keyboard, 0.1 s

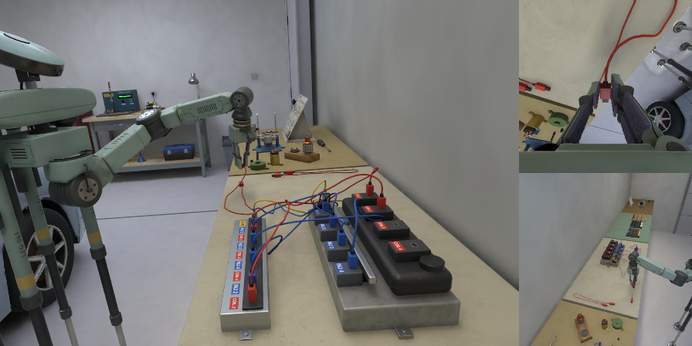R -92 323 1238, -10 98 19, -88 0 -48, 18. Base. Camera 447, -2 29 96, 100 8 0

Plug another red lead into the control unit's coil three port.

> d5 r7 s21 k1 q4 l1 x18
